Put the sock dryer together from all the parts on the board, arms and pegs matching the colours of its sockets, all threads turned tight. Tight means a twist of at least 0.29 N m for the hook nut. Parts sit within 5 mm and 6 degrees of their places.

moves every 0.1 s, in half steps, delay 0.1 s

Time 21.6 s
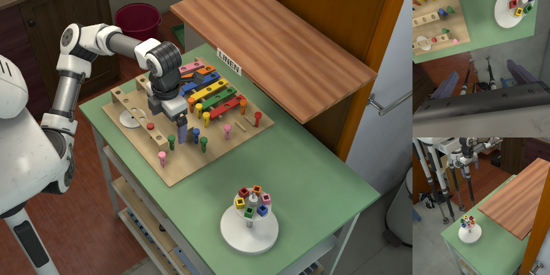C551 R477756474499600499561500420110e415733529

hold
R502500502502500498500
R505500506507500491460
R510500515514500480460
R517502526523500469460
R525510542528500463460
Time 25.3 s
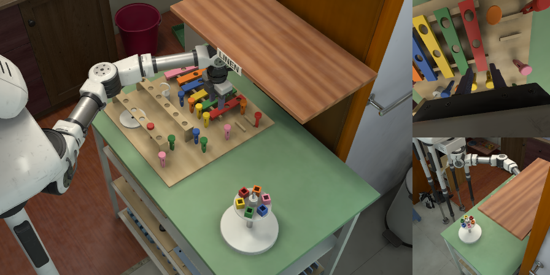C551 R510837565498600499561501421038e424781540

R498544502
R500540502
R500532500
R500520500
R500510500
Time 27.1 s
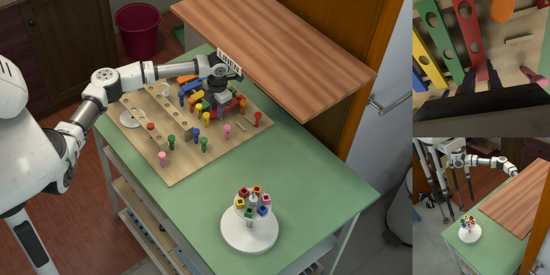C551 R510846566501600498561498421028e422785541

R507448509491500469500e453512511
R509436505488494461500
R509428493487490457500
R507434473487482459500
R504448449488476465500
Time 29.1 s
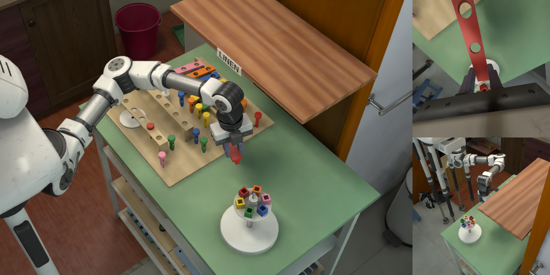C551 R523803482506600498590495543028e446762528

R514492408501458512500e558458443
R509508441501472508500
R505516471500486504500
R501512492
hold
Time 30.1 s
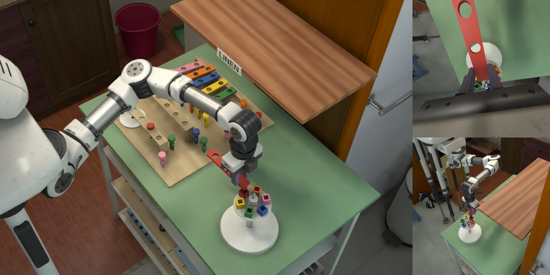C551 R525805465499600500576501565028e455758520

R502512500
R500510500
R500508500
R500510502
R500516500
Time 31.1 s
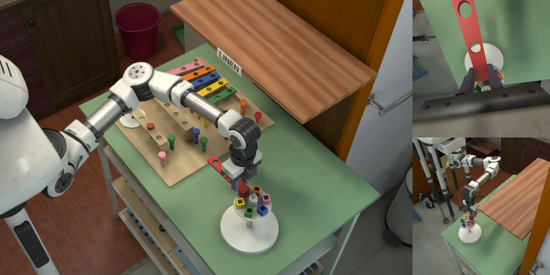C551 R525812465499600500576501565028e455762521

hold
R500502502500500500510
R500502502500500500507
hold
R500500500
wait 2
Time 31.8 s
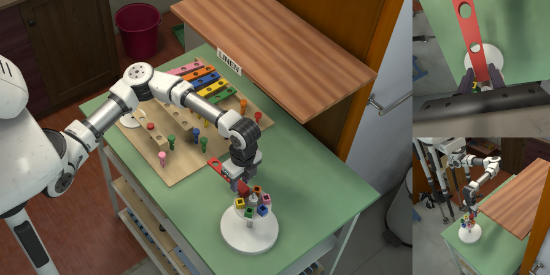C551 R525812465499600500576501565035e455762521

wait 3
R493490509
R486478520500500500503
R475460543500504500500
R465452564500510500500
R460464593500522500500
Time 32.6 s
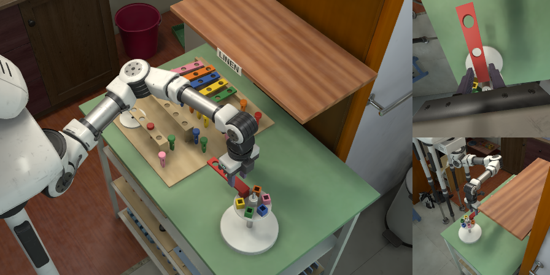C551 R522807471499600500577501564035e448759525

R462486611502536500500
R469516622502548500500
R473538624504556498500
R476550625509560495500
R477550623517562488500
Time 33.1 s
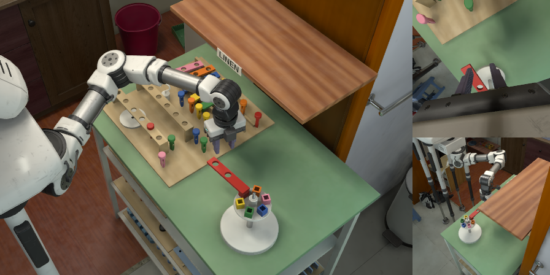C551 R513808500501600501595499531038e429765537

R479546621522564483500
R481544619528564481500
R481542619532562480500
R483538619532560484500
R483538621526558497500
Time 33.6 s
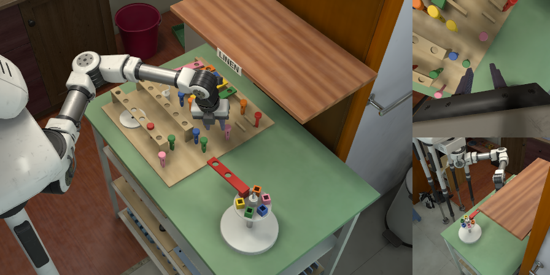C551 R508820531521596517595483475038e406773543

R483538623515556510500
R486538624502552522500
R486536624493548531500
R489534616486544536500
R491532602482540534500
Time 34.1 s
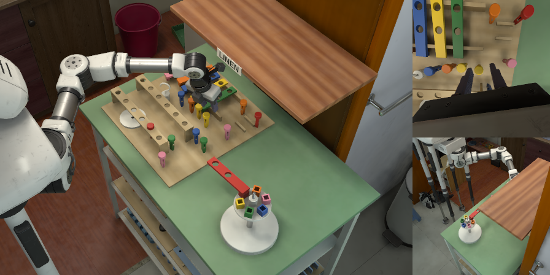C551 R504830562514598511575496434038e408776544

R492526575485530526500
R495524549490520517500
R498526522495510509500
R501530506
R500522500
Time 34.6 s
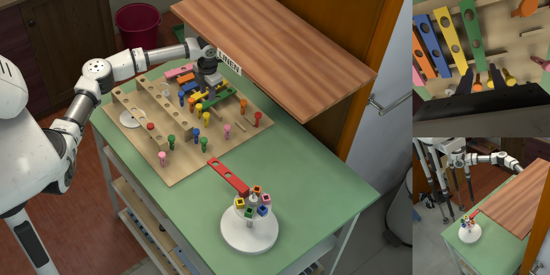C551 R502838576499600498561499421038e419778541

hold
hold
R500500500
R500502500
R500508500
R500516498500502500500
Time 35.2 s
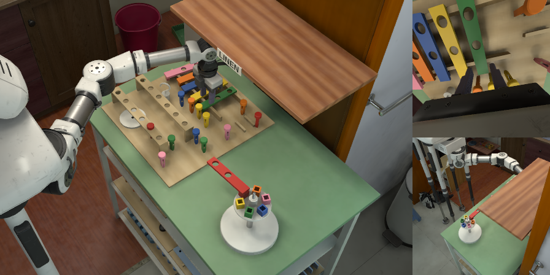C551 R502840576499600499561500421038e419779542

R500526498
R500530500
R500526500
R500520500
hold
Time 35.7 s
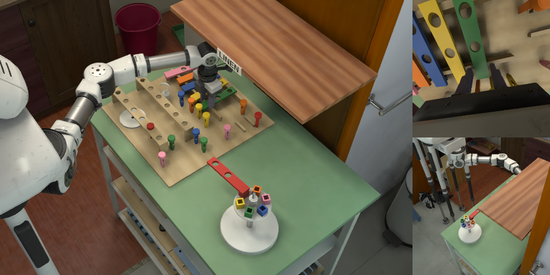C551 R502846575499600499560500420038e419782542

hold
hold
R500500500500500500462
hold
hold
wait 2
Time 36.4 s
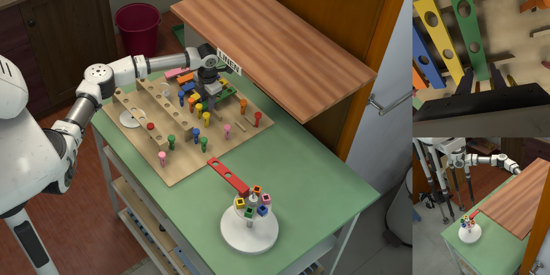C551 R502847575499600499560500420029e419783542

hold
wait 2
R502488504504500496500
R505476506507500491500
R507460507512500483500
R511450505516498478500e453490509
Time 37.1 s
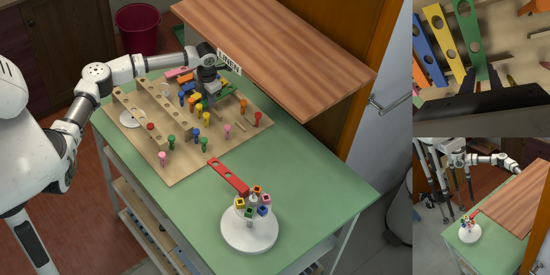C551 R503843576505600503560500420028e415781542

R514440498519490470500
R519434486520480466500
R518438464514468464500
R520446441506454465500
R517466416492440469500
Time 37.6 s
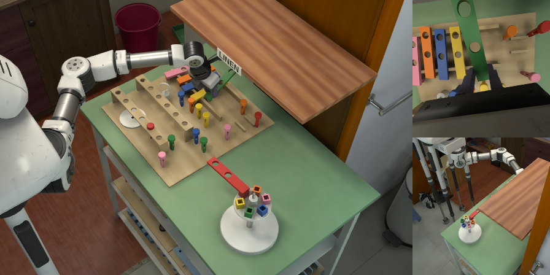C551 R507828571529593522576492435028e401777544

R517478398483428472500
R513488386473424475500e508516501
R513492382469422477500
R511488380468422479500
R509484380468422483500
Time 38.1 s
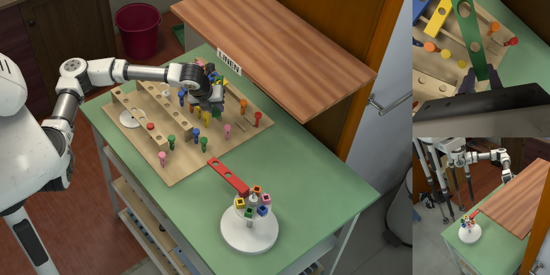C551 R511823543533591525594467499028e403780544

R507472383468422487500
R505464383467422490500
R503456385469424491500
R502450387469426495500
R502446389470428497500e570452478
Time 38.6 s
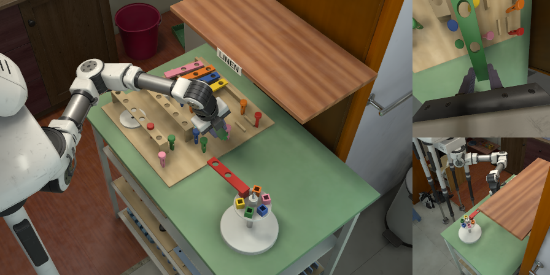C551 R512813513525595520569468565028e419777542

R502444389472426499500e567430472
R504444389472424501500e563410465
R510446388474422503500e568424460
R514454390476420503500e572444456
R520462391478416502500
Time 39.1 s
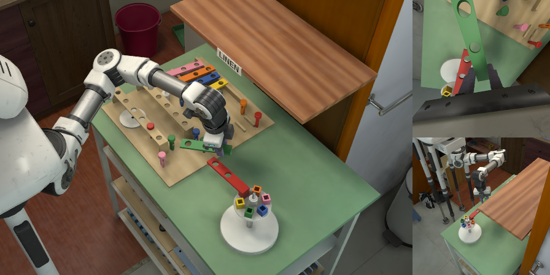C551 R514800485513598511511488599028e436760533

R524470393480414504500
R528478394480412504500
R535486396484410504500
R541494399486408504500
R543506401489410505500
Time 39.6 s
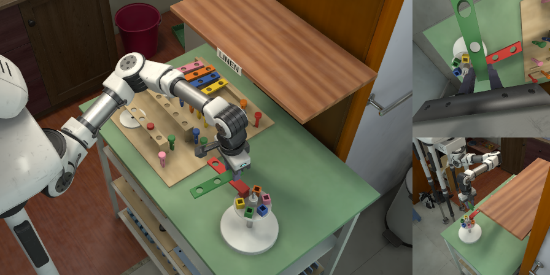C551 R522795458504600504438499579028e455751517

R542516407491414505500e563498433
R536532424492428505500
R526544445494448503500
R515544470496470502500
R507536489
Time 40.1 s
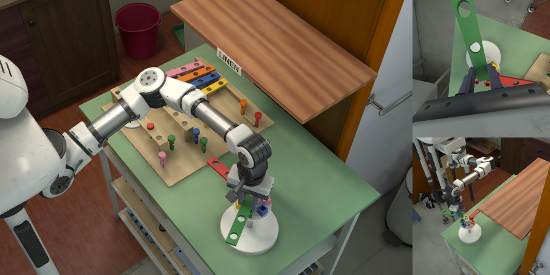C551 R530803441498600499406499535028e467753505

R502520500500496500500
hold
hold
hold
R500502500
R500506500
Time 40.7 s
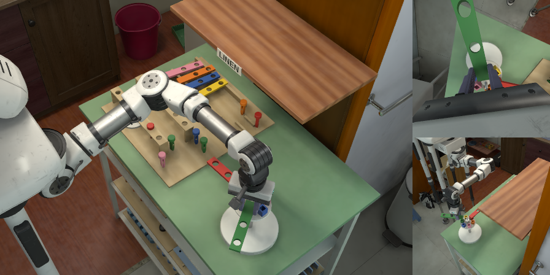C551 R530806441498600500406499533028e467754505

R500508500
R500508500
R500508500
R500510500
R500516500498500500500
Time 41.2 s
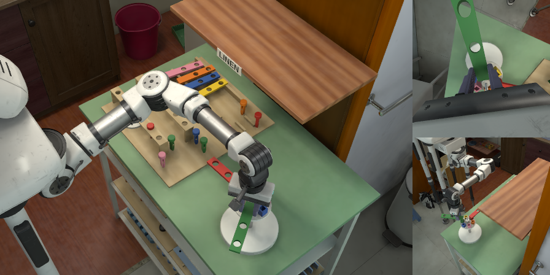C551 R530808441498600500406499534028e468755505

R500522500
R500522500
R500516500
hold
hold
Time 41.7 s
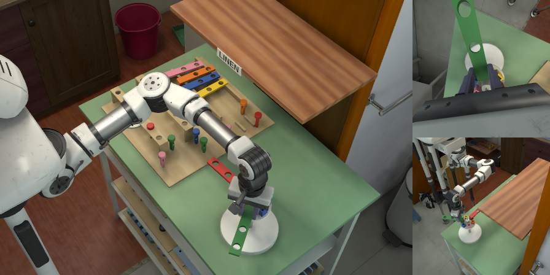C551 R530813441498600499406499534028e468758506

hold
R500500500500500500510
R500500500500500500507
hold
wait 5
R498488504502500498500
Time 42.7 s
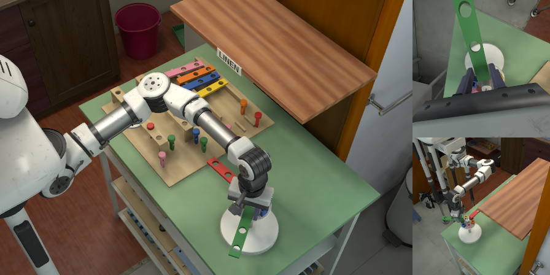C551 R530813441498600499406499534035e468758506

R497470510504500496503
R491446527507502491500
R485430548509504489500
R474434575509508489500
R467452598507510493500
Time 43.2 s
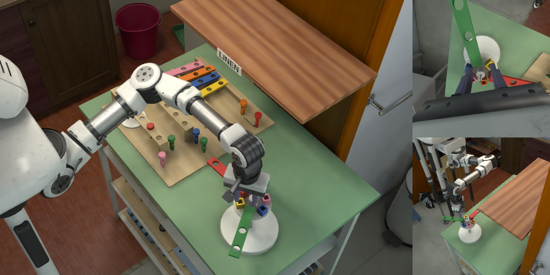C551 R527800450506600504407504536038e460749511

R458480615506512497500e422500573
R455502622504514500500
R455522624502516500500
R453530622500516502500
R451534620498516502500
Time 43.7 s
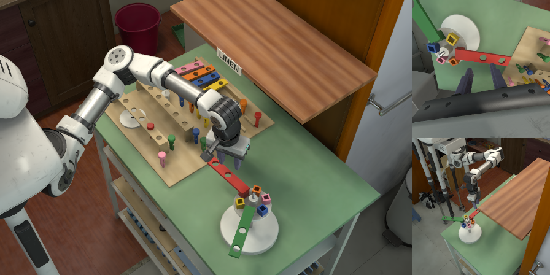C551 R516800480509599506412505548038e438753530

R447534621498516500500
R445534619496514498500
R443532617494514499500e398548542
R440530615492514497500e395552534
R436530616492514497500e394554526
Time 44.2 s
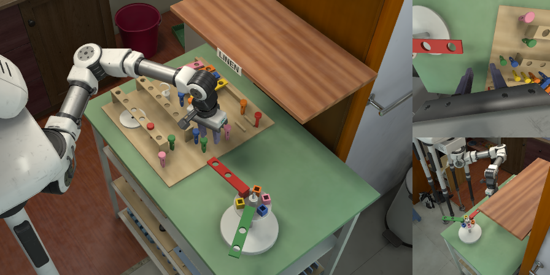C551 R502808510510599499419509559038e412764542

R434528616491512495500
R434528614489512493500
R432528614489512493500
R432528614489514493500
R434526614491514493500
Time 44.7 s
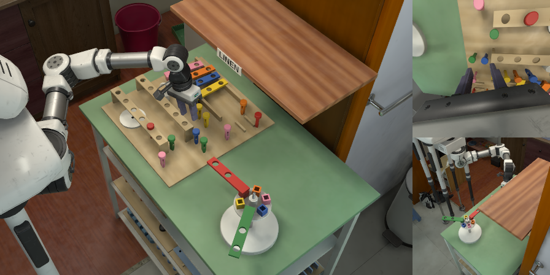C551 R484816539516598488427520566038e387777543

R438526616491514493500
R443526619493514495500
R447526623498514498500
R456526626502516500500
R466524627506516503500
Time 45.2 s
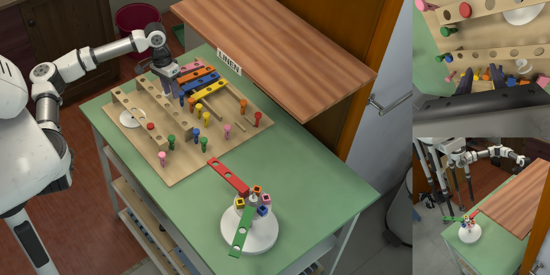C551 R470823570518596480437527573038e379782542

R478524629511518507500
R492524632515520510500
R503526633522520514500
R510528628524520517500
R513538613522518518500
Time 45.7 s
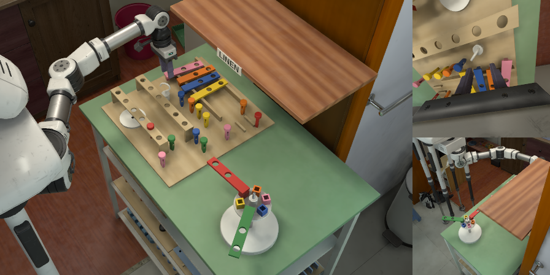C551 R467831602506599489449512585038e400778544

R514544593518516514500
R511544559513510509500
R507536527
R503520510
hold
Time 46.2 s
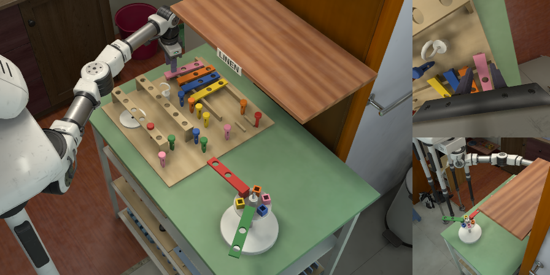C551 R468840615499600497455502589038e418781542

R504500500
hold
hold
R500508500
R502516498
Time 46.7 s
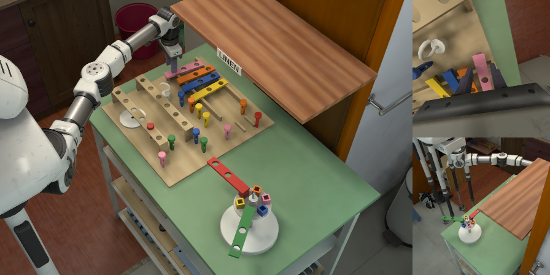C551 R468841615499600498455502589038e418781542

R502526498
R502530500
R500526502
R500518500
R500510500
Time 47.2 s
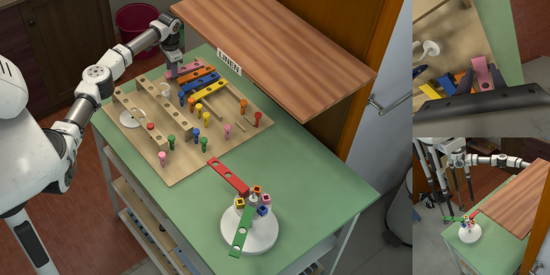C551 R468847615499600498455502589038e418784542

hold
hold
R500500500500500500462
hold
hold
hold
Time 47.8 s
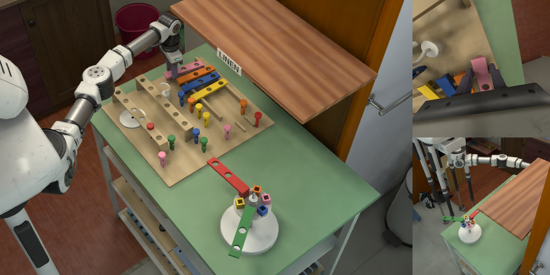C551 R468848615499600498455502589029e418784542

hold
hold
R498486498504500496500
R497468494507500491500
R496442486512500485500
R499422472516502478500
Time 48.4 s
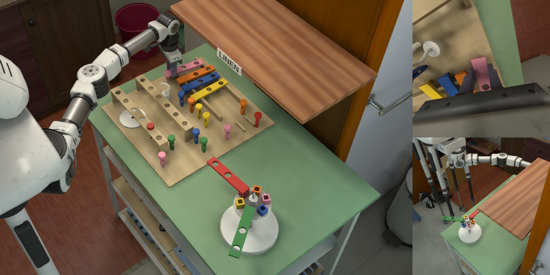C551 R468844614503600501455500589028e407782544

R502412445519502476500e367484503
R511412418519504476500
R521426395516504478500
R527442384512506483500
R533458378511506487500
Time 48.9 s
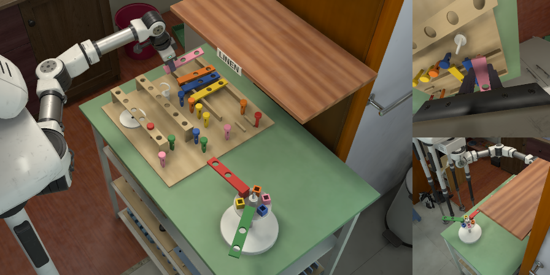C551 R471823597522596517456494590028e378778542

R536466375509506491500
R538472373506508495500
R538476375504512498500
R540478375504514502500
R540476375504516504500
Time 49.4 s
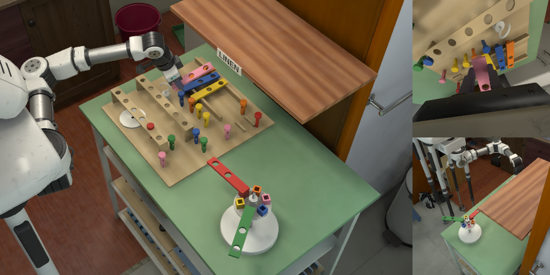C551 R480814566530593523463489592028e375774541

R542476375505520508500
R543480377503524510500e557472508
R545480376502526514500e575470508
R545480376500528516500e587468504
R547480378498530518500e599466499
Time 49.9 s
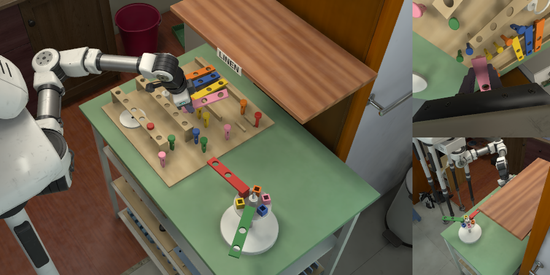C551 R491808534526594521482484597028e391766543

R549482380498532518500
R555482381496528517500
R559482383494522515500
R566484386492514515500
R572484389491508513500
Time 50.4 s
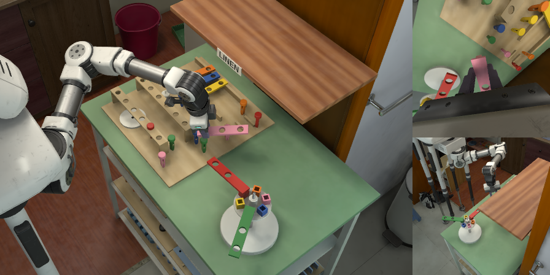C551 R505804504515598512508486599028e420758538

R579486395491498511500
R583486398491492509500
R588488404491484507500e615498433
R594488407491478505500
R597494409491474505500
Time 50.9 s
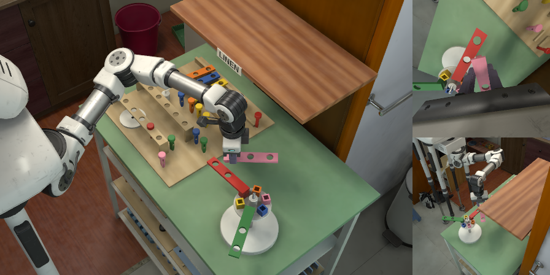C551 R526800478505600505503495600028e451755522

R595498411493474507500
R586508422494476505500
R573518436494478505500
R548526460496486502500
R524528483498494500500
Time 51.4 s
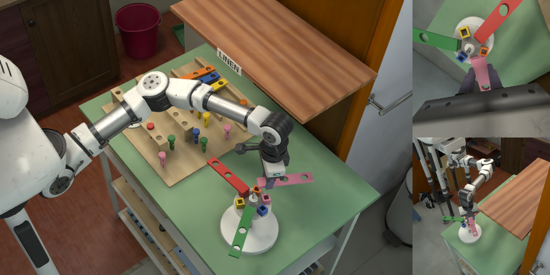C551 R547803458497600500483500598028e471757501

R508518499500498498500
R502508502
hold
hold
R500504500
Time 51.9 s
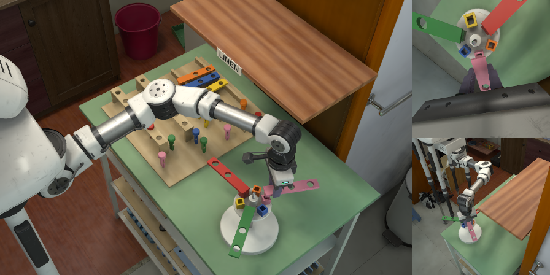C551 R549806457498600500481500598028e472758501

R498508500
R500510500
R500508502
R500508500
R500508500
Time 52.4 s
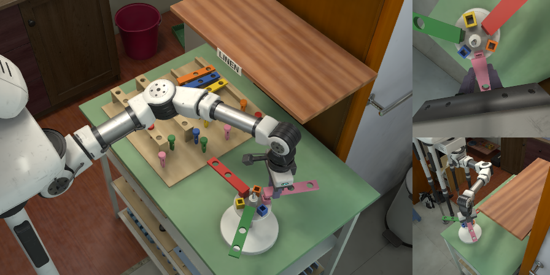C551 R549808457498600500481500598028e472759501

R500516500
R500522500
R500522500
R500516500
hold
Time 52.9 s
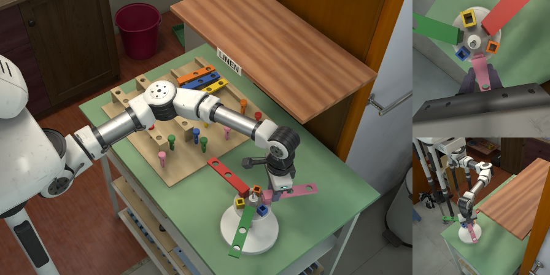C551 R549812457498600500481500598028e472762502

hold
R500500500
hold
R500500500500500500510
R500500500500500500507
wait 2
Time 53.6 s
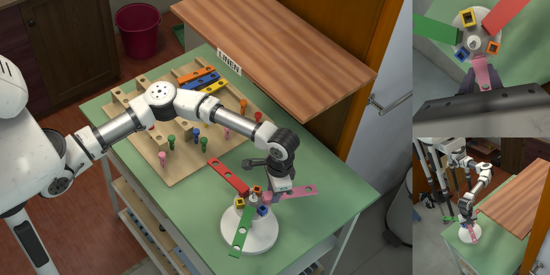C551 R549813457498600500481500598038e472762502

hold
hold
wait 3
R494488501
R484472502502500498503
R469448509504498496500
